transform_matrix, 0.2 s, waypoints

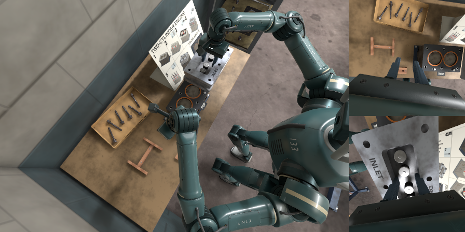R 534 -150 256, -2 2 -100, 100 0 -2, 41. L 533 205 283, 34 -5 -94, -16 -99 0, 34. Base. Camera 417 339 898, 17 -27 -95, -86 -52 -1
right matrix: 0.005 1.000 -0.016 0.534 1.000 -0.005 0.021 -0.150 0.021 -0.016 -1.000 0.256; gripper: 0.041
left matrix: 0.928 -0.156 0.338 0.533 -0.147 -0.988 -0.053 0.205 0.342 -0.001 -0.940 0.283; gripper: 0.034
base: 0.000 0.000 0.000

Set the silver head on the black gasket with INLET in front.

right matrix: -0.004 1.000 0.002 0.534 1.000 0.004 0.028 -0.110 0.028 0.002 -1.000 0.273; gripper: 0.064
left matrix: 0.927 -0.156 0.341 0.530 -0.146 -0.988 -0.054 0.206 0.345 0.000 -0.938 0.285
